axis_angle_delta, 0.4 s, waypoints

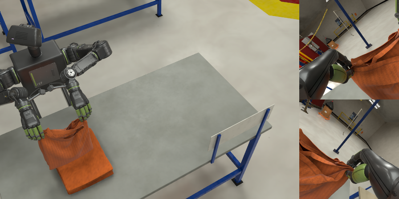R 611 -158 406, 38 0 -92, 92 0 38, 2, tips 13 41 122, 21 58 125, 3 58 125, -12 53 122, -28 55 109. L 609 50 402, 37 -2 -93, -93 5 -37, 1, tips 19 -42 122, 21 -59 126, 4 -56 125, -13 -51 122, -28 -53 109. Base. Camera 1641 -138 1721, -56 31 -77, 50 87 -1

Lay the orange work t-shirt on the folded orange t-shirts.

right position: 0.1 0.0 0.0; gripper: 0.0; thumb: 0.4 2.0 -0.9; index: -0.1 -1.3 -0.5; middle: 0.1 -0.6 -0.3; ring: 0.0 0.1 0.0; little: 0.0 0.0 0.0
left position: 0.2 0.1 0.0; gripper: 0.0; thumb: -0.1 -1.9 -0.9; index: -0.1 1.6 -0.6; middle: 0.1 0.6 -0.3; ring: 0.0 0.0 0.0; little: 0.0 0.0 0.0
base: 0.0 0.0 0.0
